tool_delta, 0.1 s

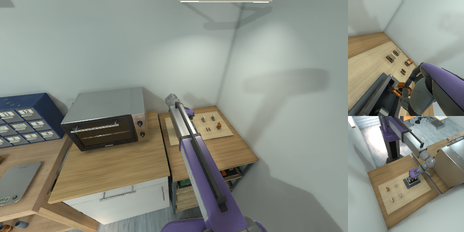R 109 663 708, 9 99 -10, 98 -7 18, 0, tips 18 36 104, 19 58 104, 7 32 72, -8 29 65, -17 31 57. Base. Camera 787, 0 66 75, 100 0 0

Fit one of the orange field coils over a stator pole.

R501477507501500500500t500502497i501494497r500500498l500500500 B500500500
